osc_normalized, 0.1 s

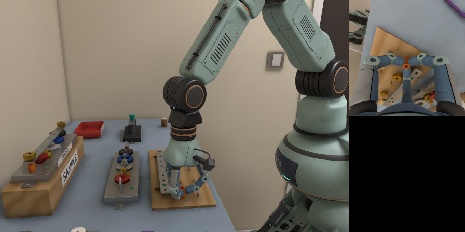R 445 233 872, 1 0 -100, 100 4 1, 10, tips 0 -14 132, 11 6 132, -11 6 132. Base. Camera 507 792 1236, -7 -96 -28, -100 7 1

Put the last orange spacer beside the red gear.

[0.031, -0.003, 0.053, 0.000, 0.000, 0.000, 1.00, 0.000, 0.000, 0.000, 0.000, 0.000, 0.000, 0.000, 0.000, 0.000, 0.000, 0.000, 0.000]
